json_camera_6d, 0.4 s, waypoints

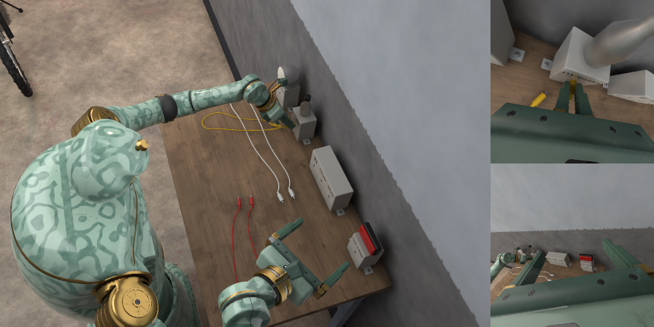R 145 160 844, 71 -41 57, 67 64 -37, 110. L 154 -136 1487, 64 48 60, 28 58 -76, 11. Base. Camera 1226, 0 -55 -84
{"right": {"position": [0.145, 0.160, 0.844], "rotation": [0.218, -0.649, -0.729, 0.670, 0.643, -0.372], "gripper": 0.110}, "left": {"position": [0.154, -0.136, 1.487], "rotation": [0.715, -0.659, -0.234, 0.284, 0.579, -0.764], "gripper": 0.011}, "base": [0.000, 0.000, 0.000]}

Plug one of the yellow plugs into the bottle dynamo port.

{"right": {"position": [0.144, 0.160, 0.844], "rotation": [0.217, -0.649, -0.729, 0.670, 0.642, -0.373], "gripper": 0.110}, "left": {"position": [0.153, -0.135, 1.486], "rotation": [0.709, -0.665, -0.236, 0.283, 0.574, -0.768], "gripper": 0.034}, "base": [0.000, 0.000, 0.000]}
